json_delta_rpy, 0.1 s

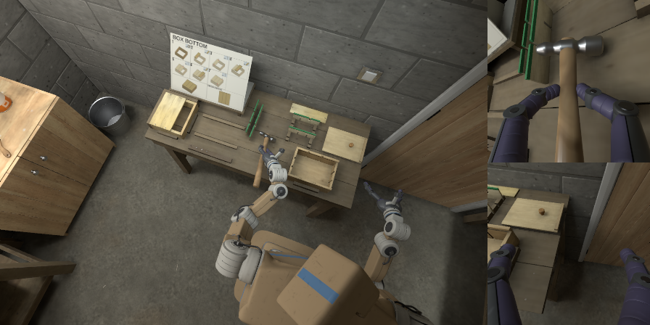R 519 -213 205, 81 12 -57, 14 -99 0, 126, tips 0 -75 146, 0 73 146. L 568 340 55, 65 45 -61, 3 -82 -58, 15, tips 0 16 145, 0 -16 146. Base. Camera 54 247 1385, 29 12 -95, 36 -93 -1

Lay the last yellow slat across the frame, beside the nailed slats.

{"left": {"position": {"x": -0.1, "y": 0.0, "z": 1.8}, "rotation": {"roll": 3.7, "pitch": 0.1, "yaw": -1.3}, "grip": 0.01}}
